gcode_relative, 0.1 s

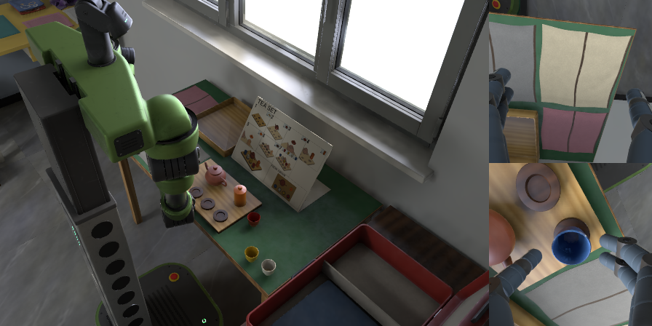R 299 194 89, 0 0 -100, -92 40 0, 66, tips 0 -42 145, 12 41 147, -12 41 147. L 267 622 224, 0 0 -100, -9 100 0, 126, tips 0 75 145, 12 -74 147, -12 -74 147. Base. Camera -243 -979 1338, 42 59 -69, 81 -58 0

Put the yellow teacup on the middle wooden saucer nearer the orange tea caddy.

T1 G91 G1 X-0.5 Y-15.4 Z6.8 A-0.2 B0.2 C-0.3 S66.3
